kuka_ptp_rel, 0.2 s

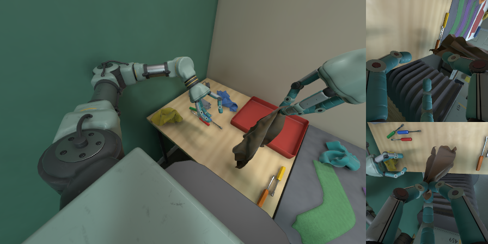R joints 113 28 -82 104 -93 96 2, 433 -11 370, 3 37 -93, -66 -69 -30, 2, tips 0 -6 148, 8 7 148, -7 7 147. L joints 75 63 -77 105 -75 74 -42, 452 187 191, -5 -76 -65, 62 -53 58, 61, tips 0 38 147, 33 -19 146, -33 -19 146. Torso joints 360. Base. Camera 85 51 590, 49 41 -77, 64 -77 0

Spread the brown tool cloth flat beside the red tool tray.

R: GRIP(0.0)
L: GRIP(60.8)
